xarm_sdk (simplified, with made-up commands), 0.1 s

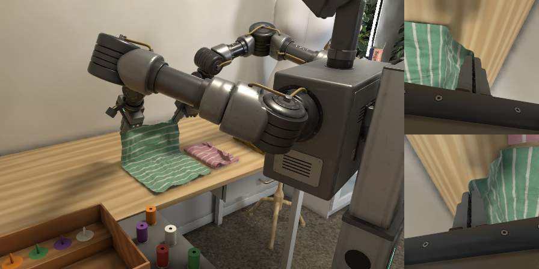R 654 -42 927, 56 6 -82, -82 19 -55, 3. L 686 183 941, 53 -11 -84, 83 -15 54, 2. Base. Camera -231 860 1392, 59 -71 -39, -76 -65 4
right.set_servo_cartesian([654.2, -42.4, 926.8, -146.5, 9.2, -97.3])
right.set_gripper_position(21)
left.set_servo_cartesian([685.5, 183.3, 941.0, 147.2, 0.8, 79.2])
left.set_gripper_position(14)
base.move(0.0, 0.0, 0.0)

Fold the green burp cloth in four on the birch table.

right.set_servo_cartesian([623.2, -36.3, 926.7, -146.8, 8.1, -97.4])
right.set_gripper_position(41)
left.set_servo_cartesian([650.6, 189.0, 940.9, 147.7, 1.0, 79.7])
left.set_gripper_position(0)
base.move(-0.1, 0.0, 0.0)
